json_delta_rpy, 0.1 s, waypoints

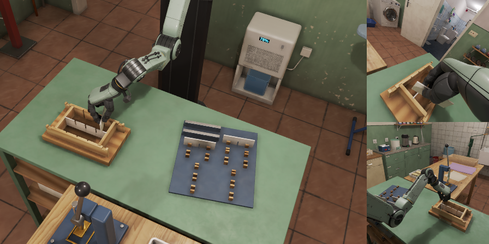R 631 -318 146, 15 -2 -99, -3 -100 1, 0, tips 20 46 148, 31 65 150, 8 65 149, -13 52 67. Base. Camera 1602 -65 1333, -64 4 -77, -2 100 7

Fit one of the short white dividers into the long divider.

{"arm": {"position": {"x": -4.6, "y": -74.8, "z": 0.7}, "rotation": {"roll": -1.0, "pitch": -0.2, "yaw": -10.9}, "thumb": {"thumb_x": 1.0, "thumb_y": 8.6, "thumb_z": -2.8}, "index": {"index_x": -0.7, "index_y": -4.0, "index_z": -1.7}, "middle": {"middle_x": 0.1, "middle_y": -4.0, "middle_z": -2.5}, "ring": {"ring_x": 0.0, "ring_y": 0.1, "ring_z": 0.0}}, "base": {"forward": 0.9, "left": 0.0, "turn_left": 0.0}}
